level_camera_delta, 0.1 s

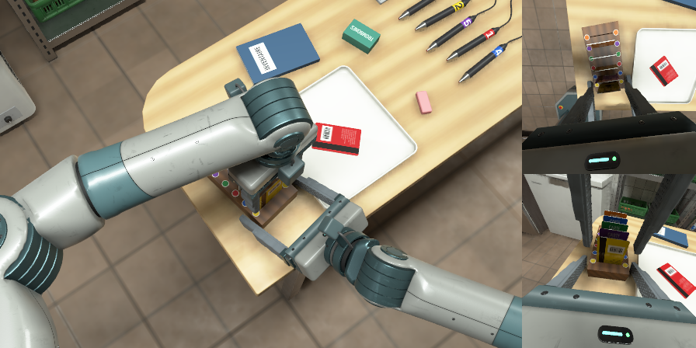R 22 912 293, -60 53 60, 71 0 71, 104. L 20 843 293, 0 100 0, 71 0 70, 74. Camera 936, 0 94 35, 100 0 0

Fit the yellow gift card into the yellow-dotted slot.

R500500500500500500502 L500460500500500500500
